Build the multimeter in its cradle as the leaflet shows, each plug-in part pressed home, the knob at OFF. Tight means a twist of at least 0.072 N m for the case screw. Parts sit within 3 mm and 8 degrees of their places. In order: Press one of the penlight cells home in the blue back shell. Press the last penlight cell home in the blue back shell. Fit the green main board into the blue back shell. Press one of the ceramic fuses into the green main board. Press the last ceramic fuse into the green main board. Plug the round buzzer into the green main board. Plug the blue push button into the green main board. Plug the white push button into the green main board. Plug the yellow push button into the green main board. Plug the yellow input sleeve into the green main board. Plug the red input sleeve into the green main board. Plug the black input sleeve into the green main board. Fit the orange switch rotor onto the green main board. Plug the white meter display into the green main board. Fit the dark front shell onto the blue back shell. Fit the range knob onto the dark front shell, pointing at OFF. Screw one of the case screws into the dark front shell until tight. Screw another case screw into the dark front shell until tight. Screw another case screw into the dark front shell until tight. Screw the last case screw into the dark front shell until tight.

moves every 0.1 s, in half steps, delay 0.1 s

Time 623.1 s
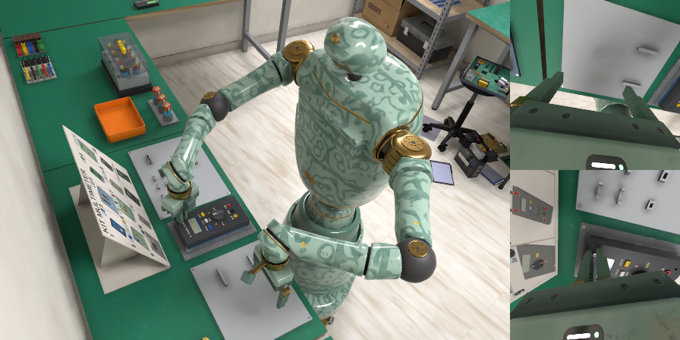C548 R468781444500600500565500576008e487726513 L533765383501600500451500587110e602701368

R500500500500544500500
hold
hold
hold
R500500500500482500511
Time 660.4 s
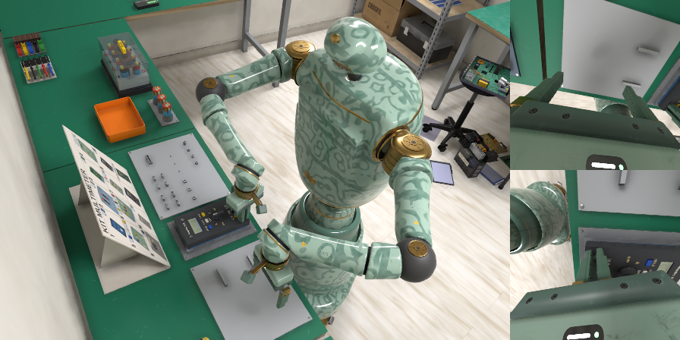C548 R514781448500600501427500431008e485711512 L533765383501600500451500587110e602701368

R498500498498534500500
R498500498500532500500
R500500498500524500511
R500500500500488500500
R502500500500446500500
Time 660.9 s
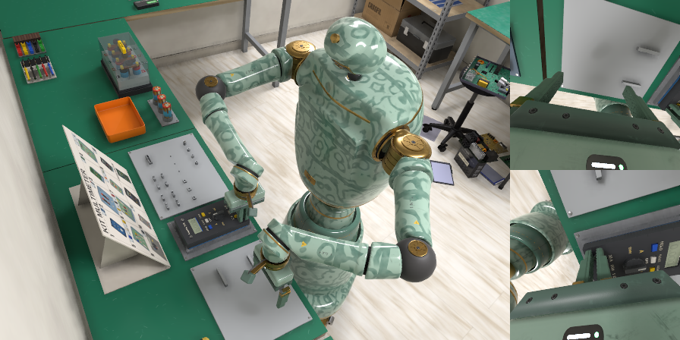C548 R514781448500600501411500455016e485709511 L533765383501600500451500587110e602701368

R504500504500416500500
R505500507498402500500
R503500506500398500500
R503500506500396500500
R502498504500396500500
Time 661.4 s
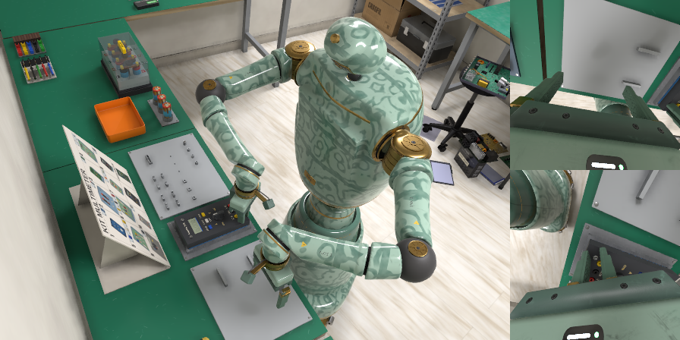C548 R514781449500600501464501407019e484714513 L533765383501600500451500587110e602701368

R501498506500396500500e501530510
R499498506500396500500
R497500506500402500500
R498500504500426500500
R500500502500460500481
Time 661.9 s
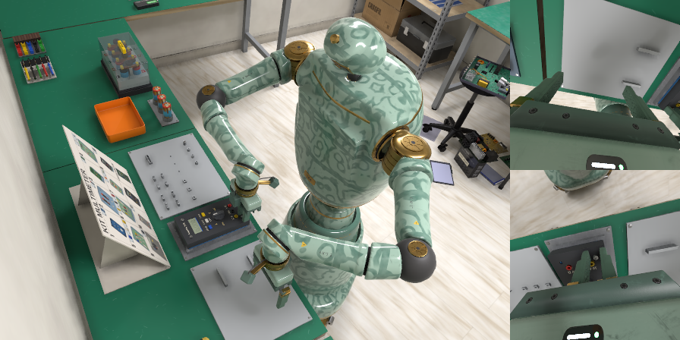C548 R514781450500600501556500417019e485721515 L532765383501600500451500587110e602701368

R502500500500510500500
R502498498500554502500
R502498496500584502500
R502498496498598500500
R503498494498602500500
